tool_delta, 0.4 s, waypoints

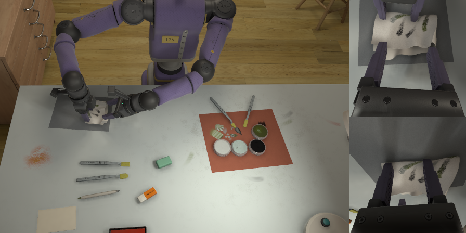R -228 943 619, 12 99 -1, 9 0 100, 38. L -155 924 625, -82 56 12, 15 0 99, 52. Camera 958, 8 83 55, 100 -9 0

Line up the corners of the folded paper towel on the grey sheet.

R500500500500500500500 L492501480502497499501
